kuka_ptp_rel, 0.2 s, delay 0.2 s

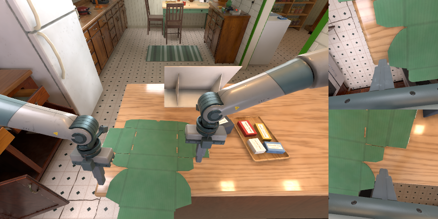R joints 104 27 -122 126 -89 62 93, 434 -111 107, -10 -1 -100, 2 -100 0, 0. L joints 94 53 -125 136 -100 68 82, 343 267 52, -21 0 -98, -1 -100 0, 0. Torso joints 848. Base. Camera 138 7 662, 71 5 -70, 7 -100 0

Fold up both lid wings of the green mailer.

R: PTP_REL {A1 -2.87, A2 -1.14, A3 -1.12, A4 2.04, A5 -3.16, A6 -1.03, A7 4.42}
R: GRIP(0.2)
L: PTP_REL {A1 -0.15, A2 -0.04, A3 -0.05, A4 -0.07, A5 -0.17, A6 -0.07, A7 0.03}
SET_torso({t1 1.2})
